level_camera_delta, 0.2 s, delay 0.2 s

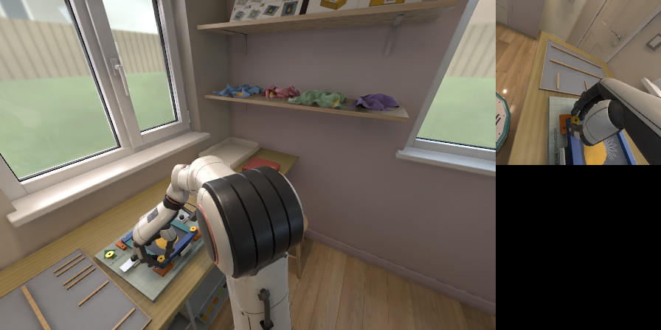R -290 579 407, 1 100 0, -87 0 -49, 17, tips 22 47 176, 33 85 178, 9 85 177, -14 61 79, -31 60 72. Base. Camera 1452, 0 49 87, 100 0 0

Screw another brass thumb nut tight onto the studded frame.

R501506501500500500485t501509497i499495499m500496498r500500500l501499501 B500500500
